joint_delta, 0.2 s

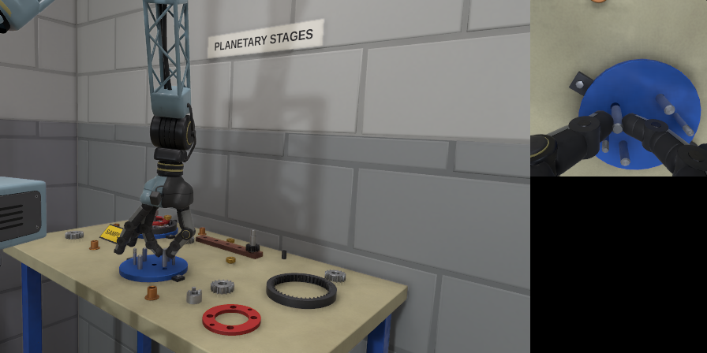R joints 27 35 20 129 -24 20 -90, 546 -70 64, 0 6 -100, -21 98 6, 6, tips 0 -17 175, 30 96 176, 0 12 178, -30 95 176. Torso joints 583. Base. Camera -239 -569 348, 94 31 -11, 32 -95 5

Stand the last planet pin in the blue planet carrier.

R498502497500498497501494t500508497i500500500m500488495r500500500 B500500500
